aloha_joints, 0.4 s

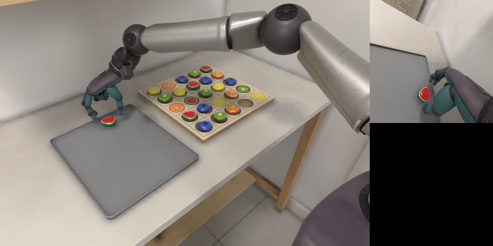R joints 6 77 64 51 -42 47 -36, 702 289 798, 0 0 -100, 42 91 0, 56, tips 15 11 124, 24 82 125, 6 82 125, -10 40 66, -21 39 60. Torso joints 573. Camera 53 424 1256, 66 -41 -62, -53 -85 0
[0.113, 1.335, 1.121, 0.891, -0.728, 0.823, -0.627, 0.59, 0.015, 0.011, 0.124, 0.024, 0.082, 0.125, 0.006, 0.082, 0.125, -0.010, 0.040, 0.066, -0.021, 0.039, 0.060, 0.573]

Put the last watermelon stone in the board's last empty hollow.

[0.117, 1.363, 1.131, 0.892, -0.752, 0.809, -0.628, 0.59, 0.015, 0.011, 0.124, 0.024, 0.082, 0.125, 0.006, 0.082, 0.125, -0.010, 0.040, 0.066, -0.021, 0.039, 0.059, 0.572]
